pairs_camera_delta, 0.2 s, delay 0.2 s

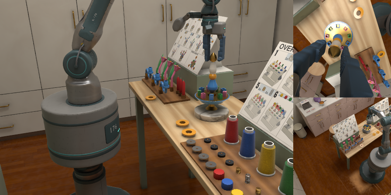R 260 -165 1265, 4 93 36, -85 -15 50, 41. Base. Camera 1330, -5 -93 -36

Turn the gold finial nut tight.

position x=-1 y=+6 z=-16 rotation rx=-2.2 ry=-51.5 rz=-19.6
